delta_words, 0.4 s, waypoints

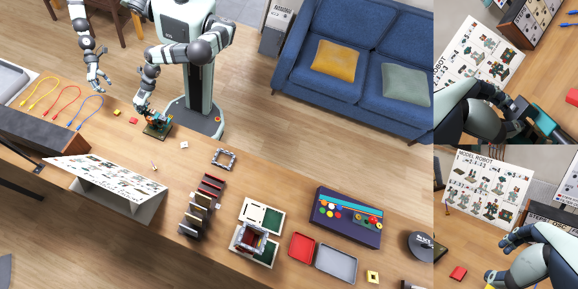R -471 951 767, 53 82 -22, -40 1 -92, 36, tips 13 15 105, 19 64 105, 5 63 106, -8 34 55. L -293 975 674, -2 100 2, 57 0 82, 18, tips 14 -22 104, 19 -54 106, 6 -53 105, -8 -36 47. Base. Camera 1154, 5 89 45, 100 -6 0

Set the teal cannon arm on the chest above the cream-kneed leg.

R right 0 tipaway 0 open 1t500500500i500501500m500500500r500500500 L right 2 down 4 near 1 ccw 2 tipleft 1 close 15t503475491i498515495m499510496r500500500 B500500500
